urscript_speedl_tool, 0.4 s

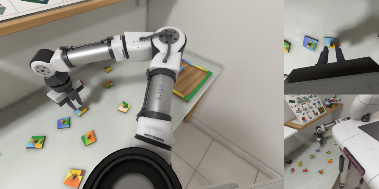R -287 454 311, 0 100 0, 51 0 86, 23. Base. Camera 506, 0 77 63, 100 0 0

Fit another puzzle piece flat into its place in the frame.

speedl(in_tool([0.000, 0.001, 0.016, 0.00, 0.00, -0.01]), a=5)
rq_move(202)
set_base([0.000, 0.000, 0.000])
